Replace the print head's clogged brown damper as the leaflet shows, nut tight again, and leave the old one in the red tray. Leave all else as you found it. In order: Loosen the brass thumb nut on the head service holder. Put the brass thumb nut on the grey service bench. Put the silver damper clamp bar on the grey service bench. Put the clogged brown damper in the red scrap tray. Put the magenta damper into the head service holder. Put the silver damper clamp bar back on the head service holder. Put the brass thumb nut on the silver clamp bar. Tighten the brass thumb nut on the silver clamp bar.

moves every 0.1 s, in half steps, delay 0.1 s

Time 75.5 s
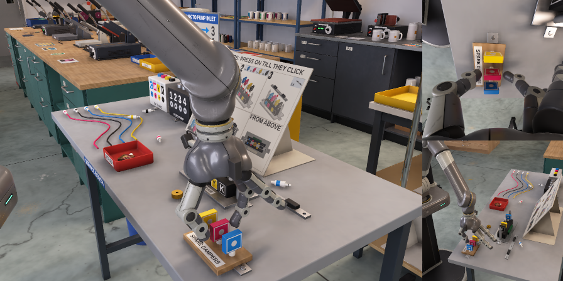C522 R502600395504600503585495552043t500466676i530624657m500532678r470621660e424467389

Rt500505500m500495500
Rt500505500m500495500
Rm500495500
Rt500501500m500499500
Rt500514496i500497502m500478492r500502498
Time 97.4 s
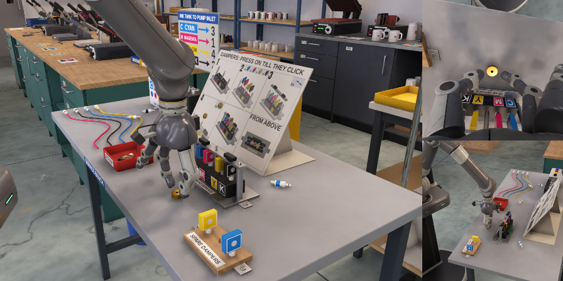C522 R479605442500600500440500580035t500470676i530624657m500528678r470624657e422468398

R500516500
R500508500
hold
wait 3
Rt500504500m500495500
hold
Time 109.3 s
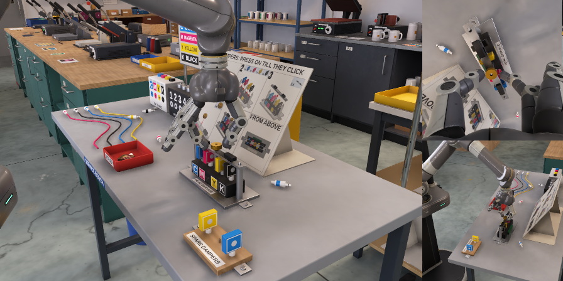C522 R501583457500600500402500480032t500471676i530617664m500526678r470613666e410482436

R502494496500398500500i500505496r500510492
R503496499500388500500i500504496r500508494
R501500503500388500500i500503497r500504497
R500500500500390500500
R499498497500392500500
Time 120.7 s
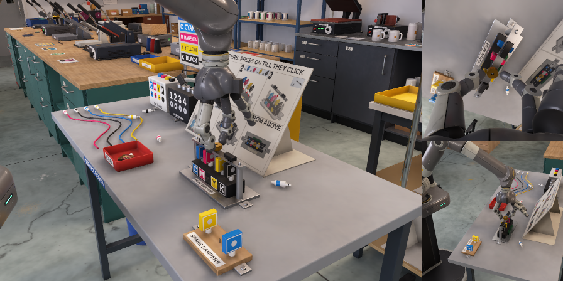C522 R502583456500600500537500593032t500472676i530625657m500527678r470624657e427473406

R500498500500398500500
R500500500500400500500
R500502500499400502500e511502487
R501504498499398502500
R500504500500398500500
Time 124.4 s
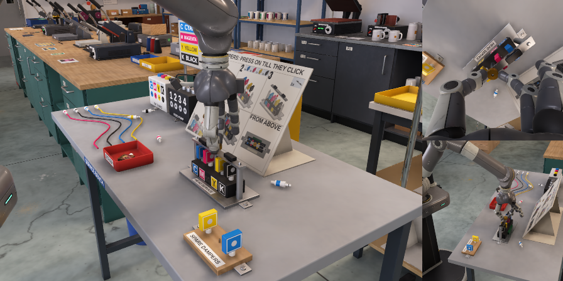C522 R502584456500600500542500591022t500477676i530596676m500522678r470595676e427474407

R501498498500602500500
R503500499500602500500
R501500498500602500500
R501498498500604500500
R501500498500606500500
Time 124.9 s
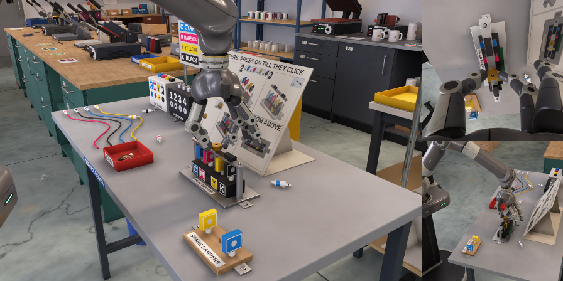C522 R502584456500600500599500515022t500477676i530594676m500521678r470595676e424474412

R501500498501608498500
R501498498501608498500
R501498498500606500500
R501500498500606500500
R501498498500608500500
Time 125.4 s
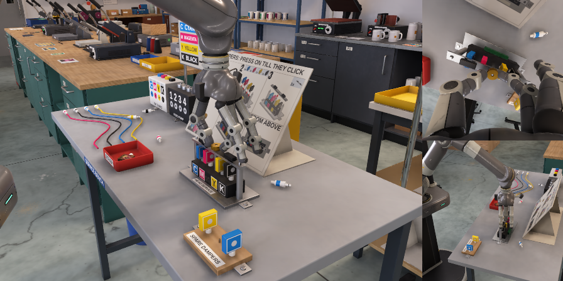C522 R502584456500600500564500423022t500476676i530594676m500521678r470595676e420475418

R501498498500608500500
R500500500500606500500e481512533
R500498500500606500500
R500498500498608499500
R500500500500610500500
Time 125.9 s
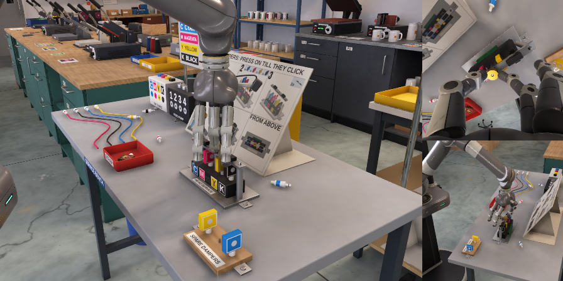C522 R502584456500600500467500406022t500476676i530595676m500521678r470595676e416478426

R500498500500612500500
R500498500499614502500
R500498500499606502500
R500500500498586499500e481524540
R500500500498562499500e481528544
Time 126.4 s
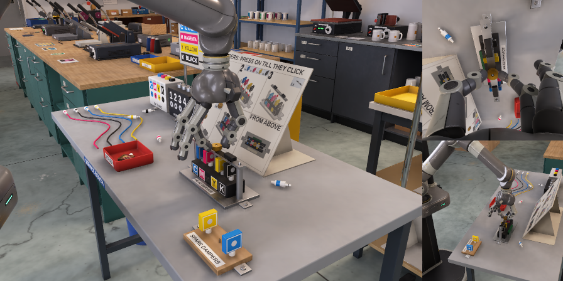C522 R502584456500600500402500481022t500477676i530595676m500522678r470595676e411483436

R500498500500530500500
hold
hold
Rt500506498m500491497
Rt500501500m500498500
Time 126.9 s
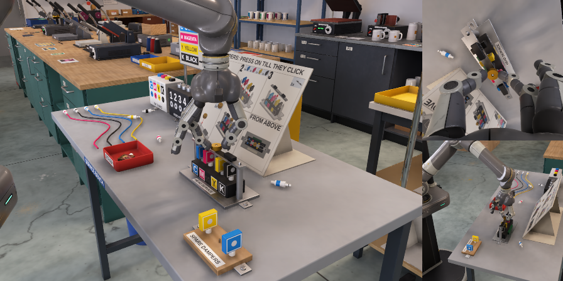C522 R502584456500600500400500501022t500477676i530595676m500522678r470595676e410485439

Rt500499500m500501500
Rt500497500m500502500
Rt500496500m500503500
hold
Ri500502499m500502500r500502499
Ri500515492r500515492
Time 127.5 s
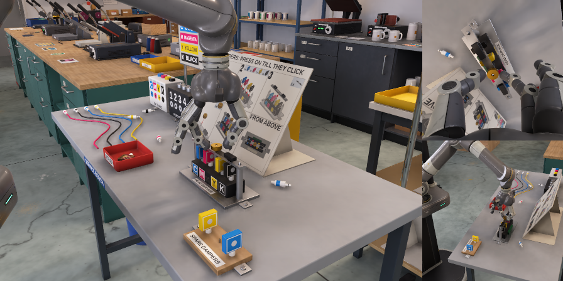C522 R502584456500600500400500501030t500473676i530595676m500526679r470595676e410485439

Rt500499500i500520489r500520489
Ri500520488r500518490
R500500500500490500500i500516489r500515490
R500498500500464500500i500511491r500511491
R501496498500434500500i500508494r500508493
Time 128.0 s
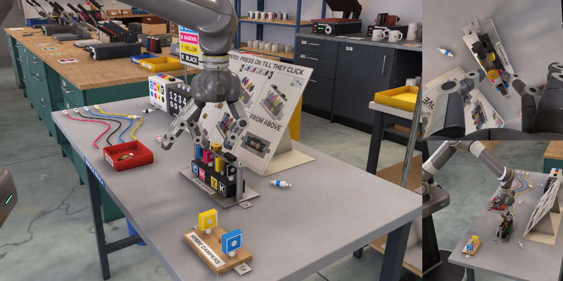C522 R502584457500600500401500488031t500472676i530621660m500526679r470619662e410484438

R501494498500408500500r500505495
R500494500500392500500i500504496r500503497
R500496500500388500500i500502498
R501500498500388500500
R501500498500392500500r500501500
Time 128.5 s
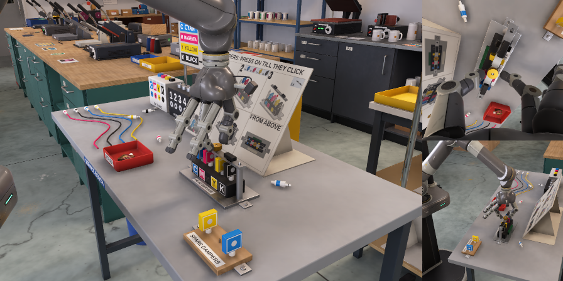C522 R503583456500600499456499410031t500472676i530625657m500526679r470624657e415478428

R500500500502394501500
R499500502502394501500
R500500500500394500500
R498498499500394500500
R498498499500392500500
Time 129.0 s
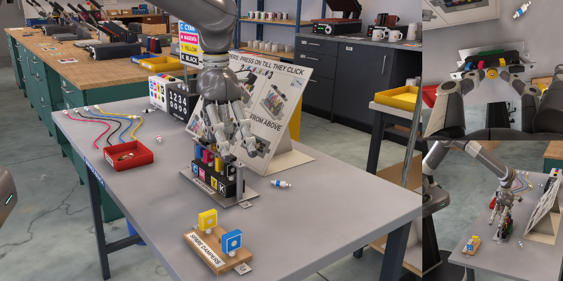C522 R502583456500600500554500416031t500472676i530625657m500526679r470625657e419475419

R501500498500394500500
R501500498500394500500
R500500500500392500500
R500500500500392500500
R500500500499396502500
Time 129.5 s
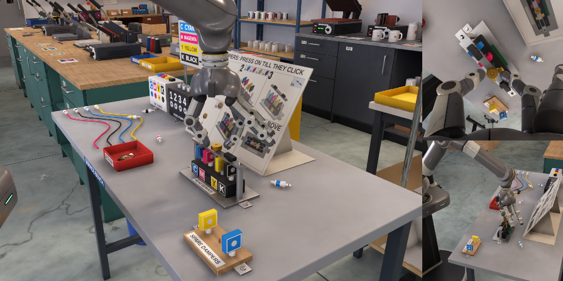C522 R502583456501600500600499504031t500472676i530625657m500526679r470625657e423474412

R500500500499398502500e512500486
R500500500502398501500
R498500499500398500500
R501500498500398500500
R501500498500398500500
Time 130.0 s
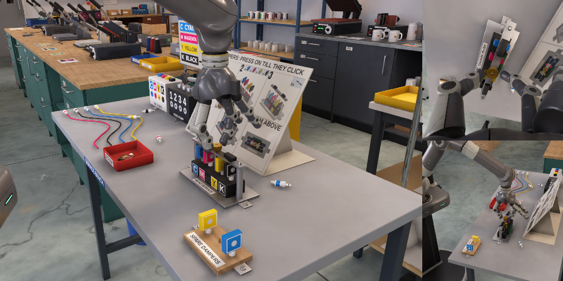C522 R502583456500600500551500586031t500472676i530625657m500526679r470625657e427473407

R501500498500400500500
R500500500500398500500
R500500500500398500500
R500500500500398500500
R500502500500398500500
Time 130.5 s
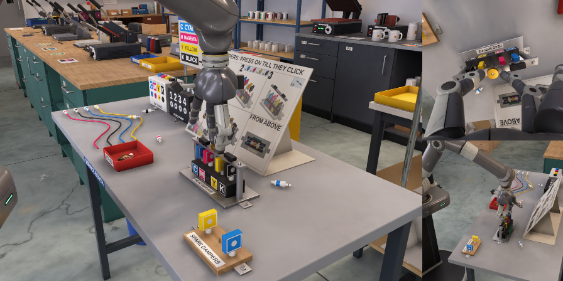C522 R502583456500600500456500590031t500472676i530625657m500526679r470625657e430473402

R500504500500398500500
R501504498500400500500
R501502498500398500500e512504490
R500502500500398500500
R499502502500406500500
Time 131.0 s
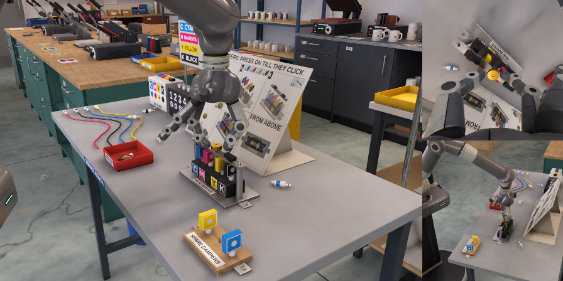C522 R502584456500600500401500513031t500472676i530625657m500526679r470625657e434475397

R501502498500420500500
R501500498500442500500e513506482
R500498500500474500500
R500498500500494500500
R500500500
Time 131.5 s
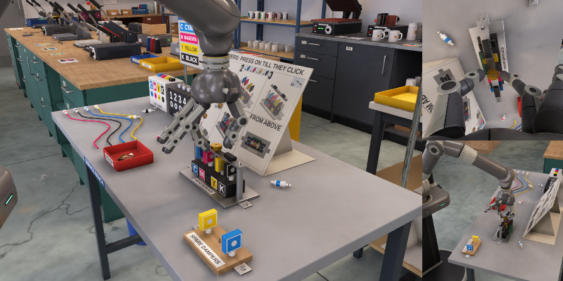C522 R502584456500600500405500469031t500472676i530625657m500526679r470625657e436476394

hold
R500500500500502500500
Rt500504500m500495500
Rt500506500m500494500
Rm500494500
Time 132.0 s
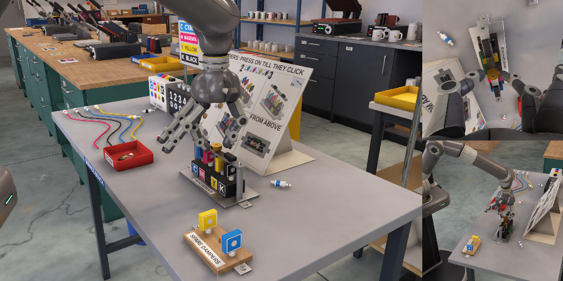C522 R502584456500600500405500470026t500474676i530625657m500523679r470625657e436476394

Rt500505500m500493500
Rt500501500m500497499
Rt500504498i500498501m500492497r500499501
Rt500508497i500493506m500487495r500495504
Rt500510496i500493506m500483493r500492507
R500500500500504500500i500492506r500492506
R500500500500526500500t500510497i500492506r500492506
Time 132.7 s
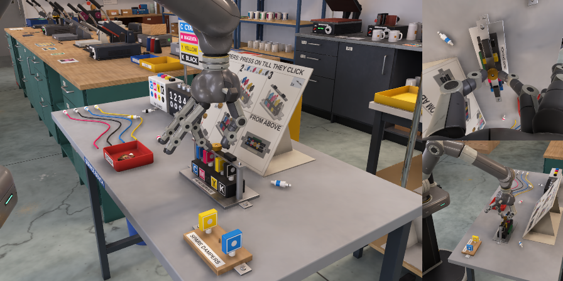C522 R502584456500600500404500470020t500477676i530619662m500521678r470620661e436476394

R500500500500554500500i500492506m500484494r500492506
R500500500500578500500i500492505r500492505
R500500500500594500500i500492505r500492505
R500500500500602500500i500492505r500492505
R500500500500604500500i500492505r500492505
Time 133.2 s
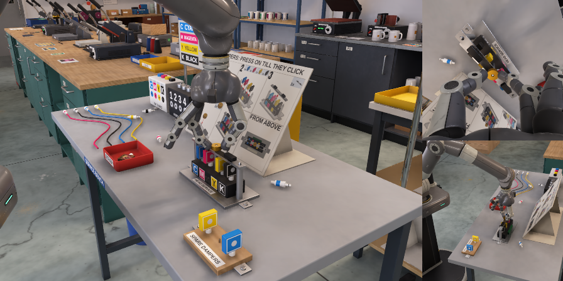C522 R502584456500600500407500536020t500478676i530607670m500521678r470607670e433475398

R502500501500602500500i500492505r500492505
R502500501500602500500
R501500498500602500500
R501500498500602500500
R502500501500602500500
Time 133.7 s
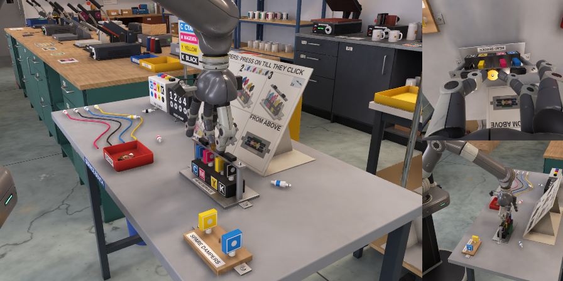C522 R502584456500600500478500598020t500478676i530598675m500521678r470599675e430474403

R503500499500602500500
R503500499500602500500
R501500498500602500500
R501500498500602500500
R501500498500602500500
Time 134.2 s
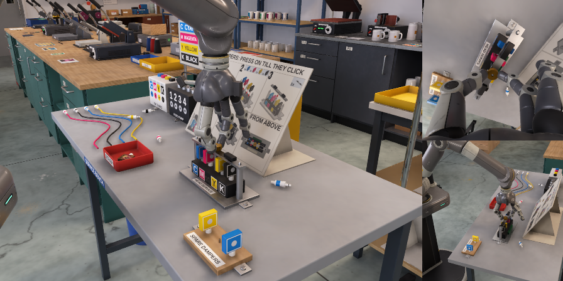C522 R502584456500600500569500572020t500477676i530598675m500521678r470599675e427474408

R501500498500602500500
R501500498500604500500
R501498498500606500500
R501498498500606500500e484504528
R501500498500606500500
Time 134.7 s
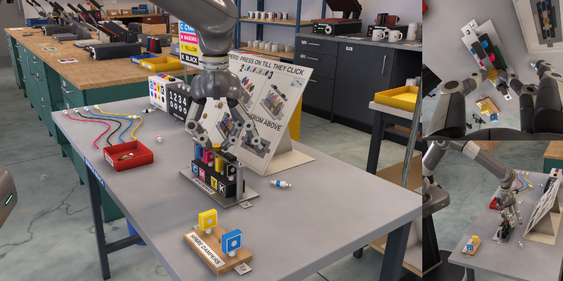C522 R502584456500600500598500480020t500477676i530598675m500520678r470599675e423474414

R501500498498608499500
R501498498500608500500
R501500498500606500500
R501500498500606500500
R500498500498608499500
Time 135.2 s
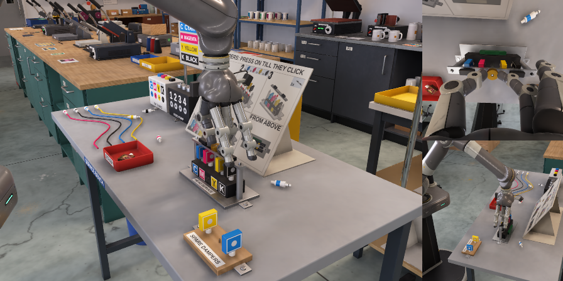C522 R502584456500600500533500406020t500477676i530598675m500520678r470599675e419476421

R500498500498608499500
R500500500500608500500
R500500500500608500500
R500498500500610500500
R500500500500612500500
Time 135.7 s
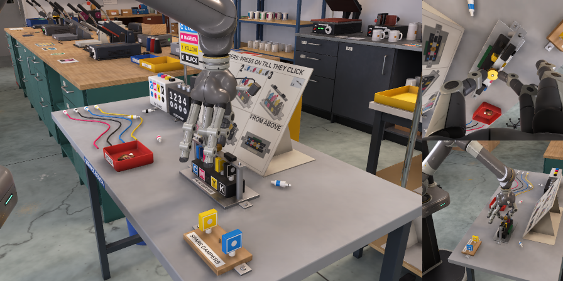C522 R502584456500600500435500424020t500477676i530598675m500521678r470599675e415479429

R500500500500610500500
R500500500498594499500e479524543
R500498500498570499500e478532549
R500498500500538500500
R500498500500512500500
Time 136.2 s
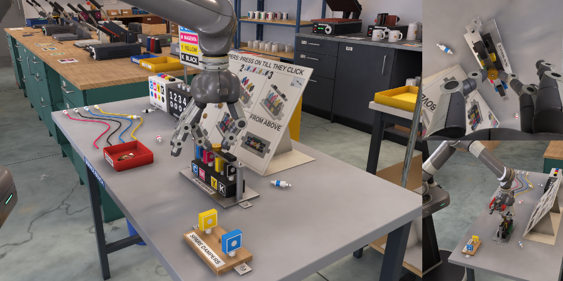C522 R502584456500600500400500499020t500477676i530598675m500521678r470599675e409485439

hold
hold
hold
Rt500508497m500488496
Rt500503499m500496499
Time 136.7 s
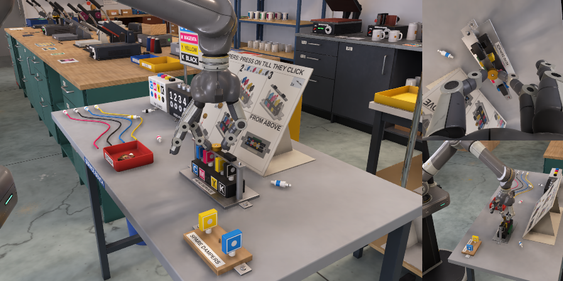C522 R502584456500600500400500501021t500477676i530598675m500521679r470599675e409485440

Rt500499500m500501500
Rt500498500m500502500
R500500500t500496500m500503500
Rt500495500m500504500
Ri500513492m500504499r500513492
Ri500516490m500502499r500519488
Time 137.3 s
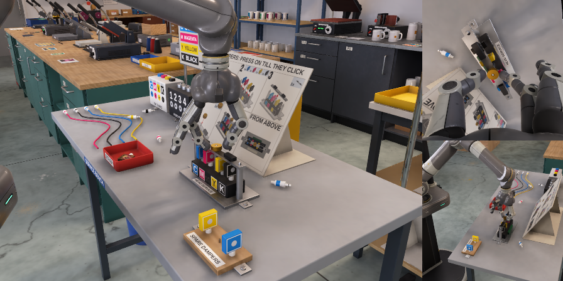C522 R502584456500600500400500501030t500472676i530600675m500526679r470600674e410485440

Ri500516490r500519487
Ri500516489r500512491
Ri500512491r500506495
R500496500i500509493r500509492e496506509
R500494500500494500500e496506509
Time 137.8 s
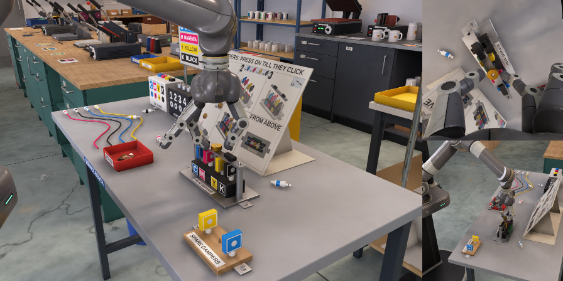C522 R502584456500600500400500501032t500471676i530623659m500527678r470619662e409486440

R499496502500456500500i500502498r500505496e503492488
R501498498500416500500r500505496
R502498496500400500500
R500498500500396500500i500503497r500502498
R497500501500396500500i500503497
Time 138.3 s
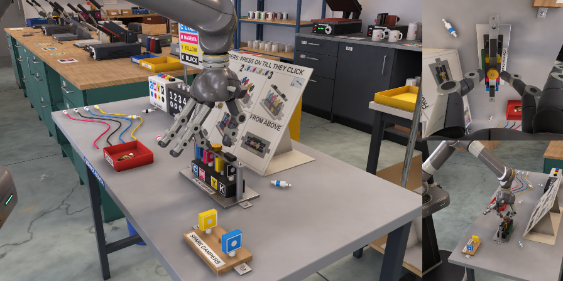C522 R502583456500600500425500434032t500471676i530622659m500527678r470624658e412481433

R498500499500398500500
R500498500500398500500
R500498500502398501500
R500500500502398501500r500503497
R500500500500398500500
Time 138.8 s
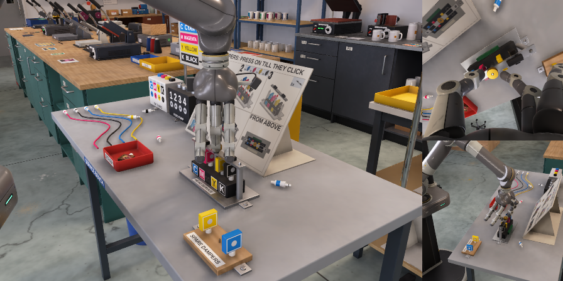C522 R502583456500600500515500401032t500471676i530622659m500527678r470623659e417477424

R500500500500396500500
R500498500500396500500
R501498498500398500500
R500500500500398500500
R500500500500398500500
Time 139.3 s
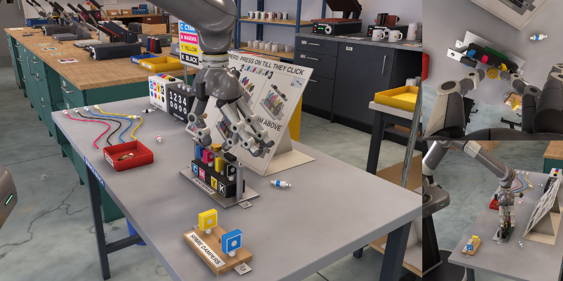C522 R502583457500600500591500459032t500471676i530622659m500527678r470622659e421475416

R498500499500398500500
R499500497500396500500
R500500500500396500500
R502500501499398502500e511500487
R500500500500398500500
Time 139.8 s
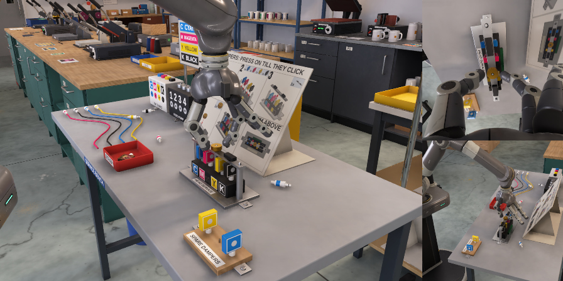C522 R502583456500600500584500554032t500471676i530622659m500527678r470622659e424474411

R500502500500396500500
R501504498500404500500
R501508498500442500500
R500512500
R499510502500498500500
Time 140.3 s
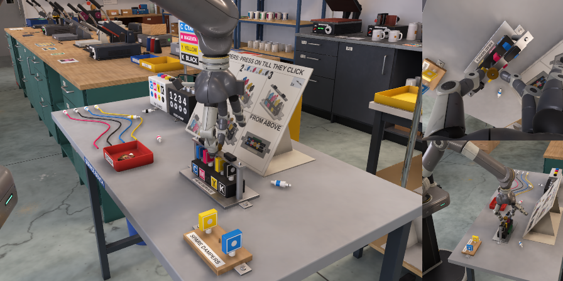C522 R502585456500600500533500594032t500471676i530622659m500527678r470622659e427474407

R500506500
hold
hold
hold
Rt500506500i500503498m500495500r500502498
hold
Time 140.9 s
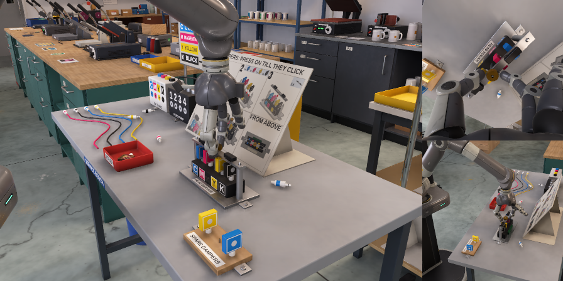C522 R502586456500600500533500595031t500472676i530623659m500526678r470622659e427474407

hold
Rt500501499m500495500
Rt500506498i500500501m500493498
Rt500519493i500495505m500475490r500500499
Rt500532485i500493506m500457476r500497503
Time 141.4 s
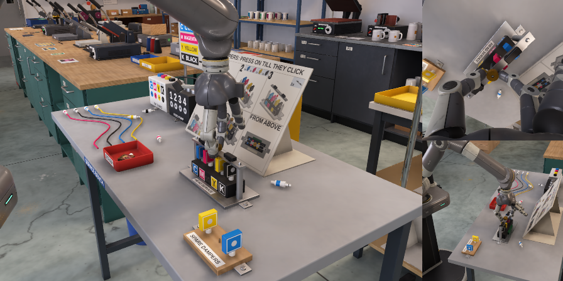C522 R502586456500600500533500594022t500475676i530624657m500521678r470621660e427474408

Rt500540478i500491507m500446463r500494505
R500500500500516500500i500491507r500493505
R500500500500542500500t500540478i500494504m500446463r500493505
R500498500501560498500i500497502m500447464r500494505
R500498500501566498500t500538479r500493505
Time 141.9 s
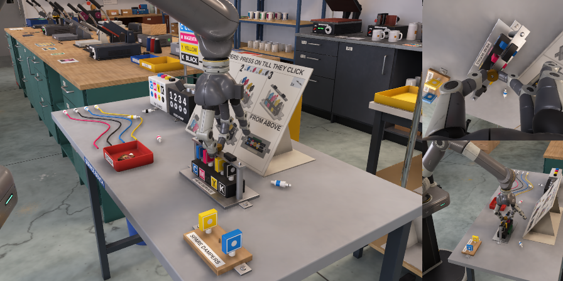C522 R502586456500600500558500581018t500478675i530607671m500519677r470611668e427474409

R500498500500564500500t500533483i500501500m500452470r500493505
R500498500500562500500t500531485m500456474r500497502
R500498500500554500500t500534482m500451469
R499498502500542500500t500537480i500500499m500447464
R500498500500528500500i500498501
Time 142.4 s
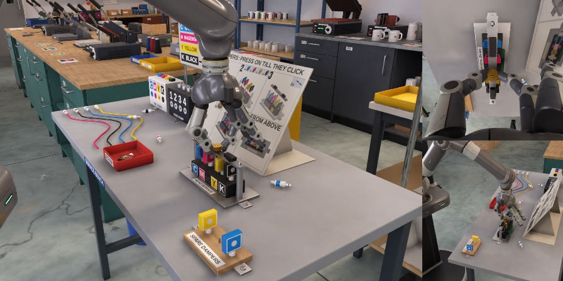C522 R502586456500600500591500541018t500478675i530606671m500519677r470606672e425474412

R500498500500514500500i500496502
Ri500494503
hold
Ri500495502
R499498502500514500500i500495502
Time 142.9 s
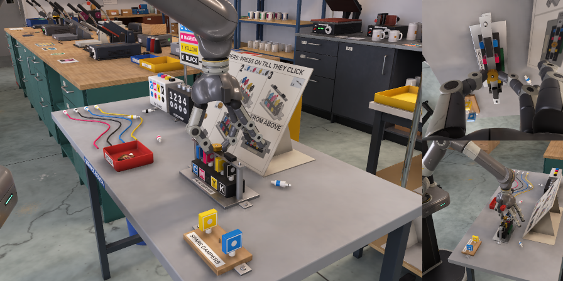C522 R502586456500600500593500536018t500478675i530600674m500519677r470606672e424474412

R499498502500534500500
R500498500500548500500i500496502
R500498500500550500500
R500498500500546500500
R500498500500540500500
